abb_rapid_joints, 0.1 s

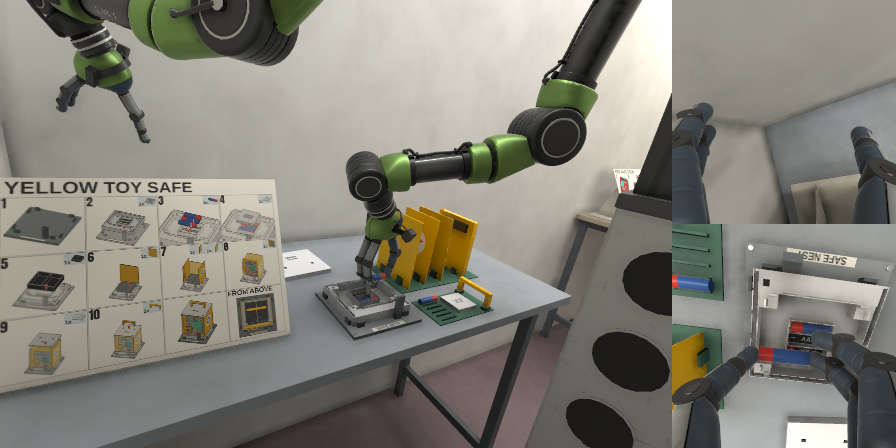R joints -53 7 71 -23 -111 -42, 315 38 69, -6 0 -100, -4 100 0, 48, tips 0 -33 147, 12 34 147, -12 30 149. L joints 31 40 63 33 -110 20, 702 480 339, 59 -2 -81, -50 -80 -35, 126, tips 0 75 145, 12 -74 147, -12 -74 147. Torso joints 830. Base. Camera -138 570 410, 72 -62 -32, -62 -78 11
T_ROB_R: MoveAbsJ [-53.5,6.7,71.2,-23.2,-110.6,-42.1], vmax, fine, tool0;
T_ROB_R: g_MoveTo 47.7;
T_ROB_R: Set_thumb [0.0,-32.9,147.3];
T_ROB_R: Set_index [11.5,34.3,147.0];
T_ROB_R: Set_middle [-11.5,29.5,148.5];
T_ROB_L: MoveAbsJ [31.3,39.7,63.4,33.5,-109.9,20.4], vmax, fine, tool0;
T_ROB_L: g_MoveTo 126.1;
T_ROB_L: Set_thumb [0.0,75.2,145.4];
T_ROB_L: Set_index [11.5,-74.1,146.5];
T_ROB_L: Set_middle [-11.5,-74.1,146.5];
Set_torso [830.3];
Set_base [0.0,0.0,0.0];

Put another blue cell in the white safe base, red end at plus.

T_ROB_R: MoveAbsJ [-52.8,15.9,55.8,-20.8,-107.7,-39.7], vmax, fine, tool0;
T_ROB_R: g_MoveTo 32.8;
T_ROB_R: Set_thumb [0.0,-28.2,146.8];
T_ROB_R: Set_index [11.5,34.2,147.1];
T_ROB_R: Set_middle [-11.5,22.0,147.2];
T_ROB_L: MoveAbsJ [31.3,39.4,63.9,33.5,-110.1,20.6], vmax, fine, tool0;
Set_base [0.1,0.1,0.0];
